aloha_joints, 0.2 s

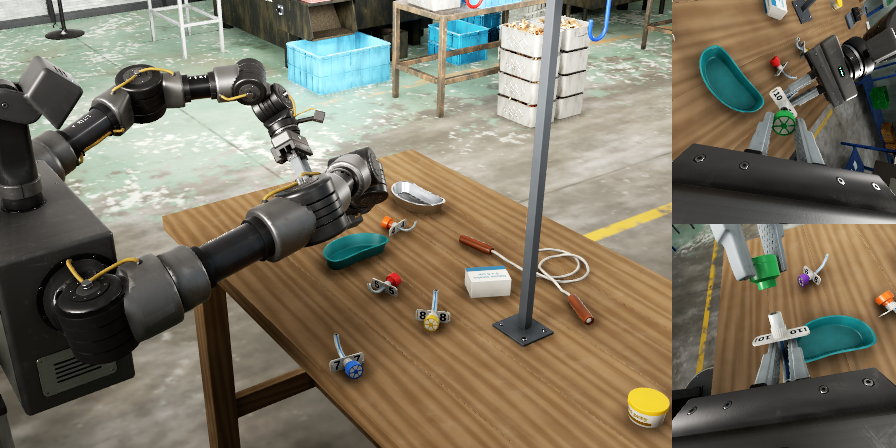R joints 99 0 -111 48 -33 44 75, 680 92 926, 0 71 -71, 100 0 0, 13. L joints 107 26 -108 58 -53 53 97, 679 164 992, 1 -71 -71, -71 -50 49, 29. Torso joints 615. Base. Camera -196 -1289 1749, 49 75 -45, 83 -55 -2
[1.862, 0.462, -1.889, 1.009, -0.922, 0.932, 1.693, 0.27, 1.731, -0.008, -1.944, 0.839, -0.575, 0.763, 1.314, 0.12, 0.615, 0.000, 0.000, 0.000]

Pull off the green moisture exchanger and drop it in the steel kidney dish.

[1.868, 0.462, -1.895, 1.004, -0.927, 0.942, 1.688, 0.01, 1.732, -0.008, -1.943, 0.840, -0.576, 0.763, 1.314, 0.00, 0.615, 0.000, 0.000, 0.000]
